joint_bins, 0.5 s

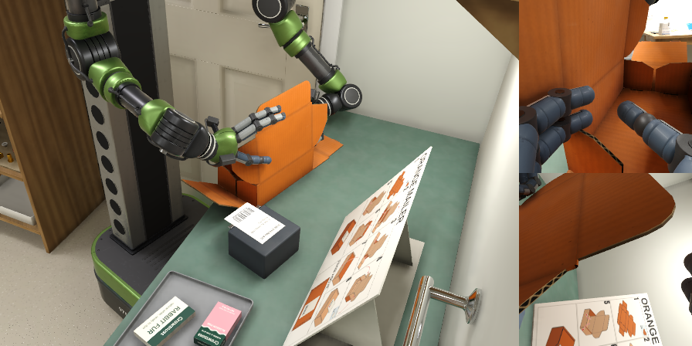R joints 9 -4 95 48 -87 -70, 504 -69 217, 41 91 -5, 21 -4 98, 126, tips 0 -74 145, 12 74 147, -12 74 147. L joints 22 17 31 55 -113 -57, 440 129 83, 37 -93 -4, -92 -36 -14, 20, tips 0 19 145, 12 -18 146, -12 -18 147. Torso joints 745. Base. Camera 1133 -834 908, -51 59 -62, 75 67 2

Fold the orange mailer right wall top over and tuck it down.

167 132 130 130 110 98 255 128 128 128 128 128 128 128 128 128 129 126 134 127 128 126 41 128 128 128 128 128 128 128 128 128 128 128 128 128
